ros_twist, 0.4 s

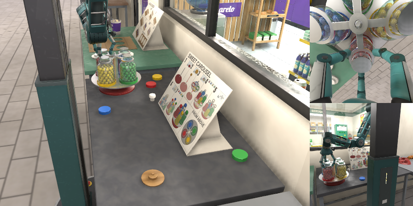R 76 420 185, 1 -1 -100, -97 -23 -1, 61, tips 0 -38 152, 34 20 152, -34 20 152. Base. Camera 66 -1091 706, 17 86 -49, 98 -19 1

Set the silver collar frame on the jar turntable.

twist: {linear: {x: 0.005, y: -0.001, z: 0.078}, angular: {x: 0.00, y: 0.00, z: 0.03}}
gripper: {position: 0.071}
thumb: {thumb_x: 0.000, thumb_y: -0.018, thumb_z: 0.001}
index: {index_x: 0.013, index_y: 0.010, index_z: 0.001}
middle: {middle_x: -0.015, middle_y: 0.010, middle_z: 0.001}
cmd_vel: {linear: {x: 0.000, y: 0.000}, angular: {z: 0.000}}
